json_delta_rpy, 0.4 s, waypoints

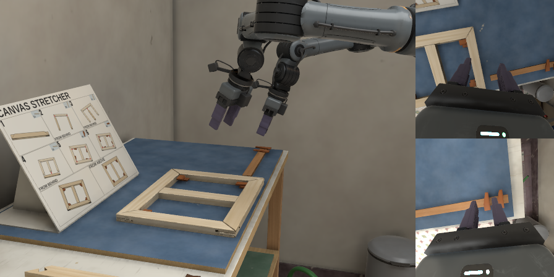R 592 -96 99, 33 10 -94, 28 -96 0, 32. L 578 209 182, 42 -4 -90, -9 -100 0, 60. Base. Camera -83 1345 460, 51 -82 -24, -85 -53 1

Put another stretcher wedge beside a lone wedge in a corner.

{"right": {"position": {"x": 0.2, "y": -0.9, "z": -60.0}}, "left": {"position": {"x": 0.0, "y": 0.0, "z": -0.4}, "rotation": {"roll": 0.0, "pitch": 0.2, "yaw": 0.0}}, "base": {"forward": 0.0, "left": -0.1, "turn_left": 0.0}}
